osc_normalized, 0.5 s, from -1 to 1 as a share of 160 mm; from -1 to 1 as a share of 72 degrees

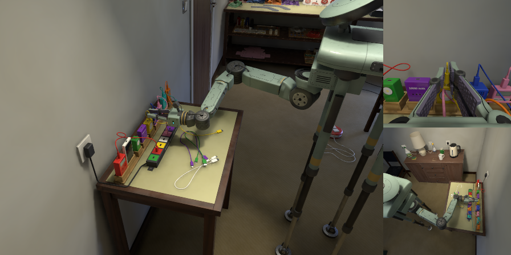R 858 334 133, 98 19 -3, 19 -98 2, 10. Base. Camera 200 1275 872, 35 -73 -58, -90 -43 0

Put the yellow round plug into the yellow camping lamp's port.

[0.100, 0.015, -0.003, 0.000, 0.000, 0.000, 1.00, 0.000, 0.000, 0.000]
